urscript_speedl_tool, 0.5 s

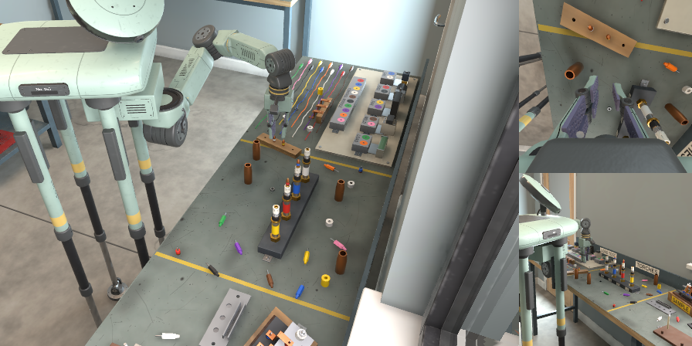R 61 873 1251, 0 100 -1, 97 0 -23, 24. Base. Camera 1854, 0 64 77, 100 0 0

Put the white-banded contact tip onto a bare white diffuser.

speedl(in_tool([0.172, -0.044, 0.091, 0.00, 0.01, -1.17]), a=5)
rq_move(204)
set_base([0.000, 0.000, 0.000])
